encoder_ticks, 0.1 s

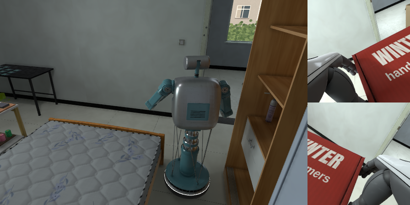R joints 16 20 -18 139 20 -95 42, 417 -133 231, 1 34 -94, 100 -2 0, 76, tips 11 3 125, 17 93 125, 4 95 126. L joints 29 33 -39 140 18 -96 68, 409 115 230, 3 -30 -95, -99 -10 0, 77, tips 11 -3 124, 17 -93 126, 4 -95 125. Torso joints 283. Base. Camera -1530 322 1118, 90 2 -44, 3 -100 1
2233,2275,1843,3624,2280,962,2531,76,11,3,125,17,93,125,4,95,126,2373,2424,1600,3643,2248,961,2822,77,11,-3,124,17,-93,126,4,-95,125,283,0,0,2048

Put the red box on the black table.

2232,2273,1841,3624,2286,969,2529,81,15,-1,124,21,95,125,4,95,126,2376,2419,1596,3642,2250,964,2821,81,15,1,125,21,-95,126,4,-95,125,283,0,0,2082
